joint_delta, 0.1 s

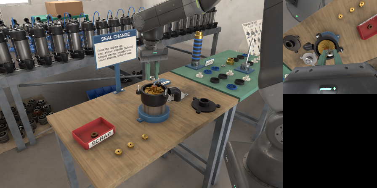R joints 24 28 83 0 69 -140, 469 -257 199, 0 0 -100, 90 43 1, 23. Torso joints 376. Camera 400 492 534, 13 -86 -49, -99 -15 -1

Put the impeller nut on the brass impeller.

R523510505499485353477
